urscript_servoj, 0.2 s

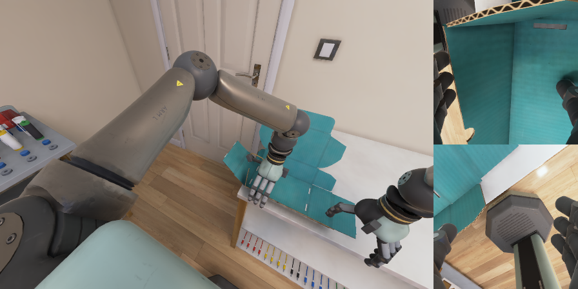R joints 121 44 -121 124 -70 13 -71, 444 -214 905, 0 1 -100, -54 -84 -1, 106, tips 0 -64 145, 23 59 146, 0 60 147, -23 59 146. L joints 107 8 -123 86 -65 31 -18, 501 47 837, -23 2 -97, 97 -8 -23, 114, tips 0 66 145, 23 -65 147, 0 -65 146, -23 -65 147. Torso joints 661. Base. Head 29 43. Camera 127 39 1392, 63 36 -69, 49 -87 0
servoj([2.1060, 0.7655, -2.1151, 2.1638, -1.2176, 0.2253, -1.2380]) # right
rq_move(40) # right
set_thumb([0.000, -0.064, 0.145]) # right
set_index([0.023, 0.059, 0.146]) # right
set_middle([0.000, 0.060, 0.147]) # right
set_ring([-0.023, 0.059, 0.146]) # right
servoj([1.8614, 0.1366, -2.1413, 1.5068, -1.1376, 0.5408, -0.3209]) # left
rq_move(25) # left
set_thumb([0.000, 0.066, 0.145]) # left
set_index([0.023, -0.065, 0.147]) # left
set_middle([0.000, -0.065, 0.146]) # left
set_ring([-0.023, -0.065, 0.147]) # left
set_torso([0.661])
set_base([0.000, 0.000, 0.0000])
set_head([0.5143, 0.7576])

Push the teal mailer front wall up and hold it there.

servoj([2.0979, 0.8554, -2.1188, 2.2967, -1.2379, 0.1686, -1.0410]) # right
rq_move(53) # right
set_thumb([0.000, -0.061, 0.145]) # right
set_index([0.023, 0.056, 0.146]) # right
set_middle([0.000, 0.056, 0.147]) # right
set_ring([-0.023, 0.056, 0.146]) # right
servoj([1.8463, 0.1356, -2.1468, 1.5003, -1.1286, 0.5269, -0.3234]) # left
set_middle([0.000, -0.066, 0.147]) # left
set_ring([-0.023, -0.066, 0.147]) # left
set_base([0.000, 0.000, 0.0001])
